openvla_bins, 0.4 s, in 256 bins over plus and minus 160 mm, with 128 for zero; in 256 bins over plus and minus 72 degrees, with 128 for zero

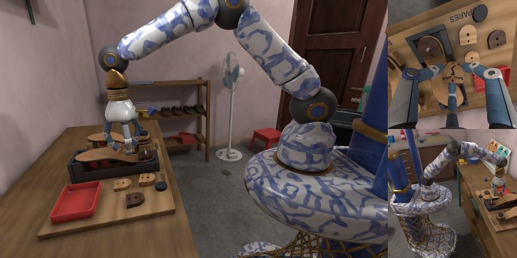R -205 55 604, 1 94 35, -54 30 -79, 39, tips 0 -27 145, 25 14 146, -24 13 145. Base. Camera 375, -1 -94 -35

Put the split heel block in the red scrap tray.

80 159 65 128 173 145 44 128 128 128 128 128 128 128 128 128 128 128 128
